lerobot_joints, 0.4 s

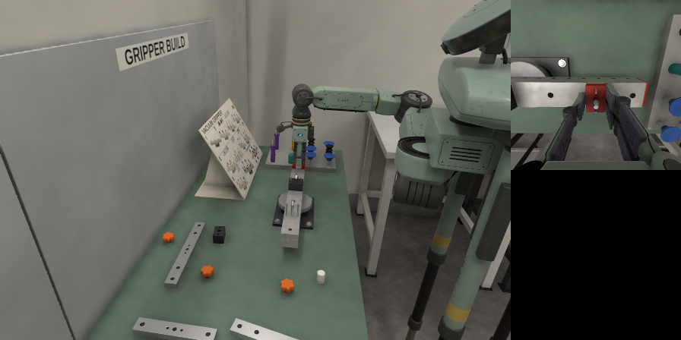R joints 93 105 -80 109 -72 94 8, 592 -268 119, 0 0 -100, 18 -98 0, 31. Torso joints 611. Base. Camera 355 824 644, 31 -84 -45, -94 -35 -1
{"j1.pos": 93.2, "j2.pos": 105.2, "j3.pos": -80.2, "j4.pos": 109.4, "j5.pos": -72.5, "j6.pos": 94.0, "j7.pos": 7.8, "grip.pos": 26, "t1.pos": 611.3, "forward.pos": 0.0, "left.pos": 0.0, "turn_left.pos": 0.0}

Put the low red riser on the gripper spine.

{"j1.pos": 93.4, "j2.pos": 105.0, "j3.pos": -80.4, "j4.pos": 109.7, "j5.pos": -72.7, "j6.pos": 93.7, "j7.pos": 7.9, "grip.pos": 39, "t1.pos": 611.3, "forward.pos": 0.1, "left.pos": 0.0, "turn_left.pos": 0.0}
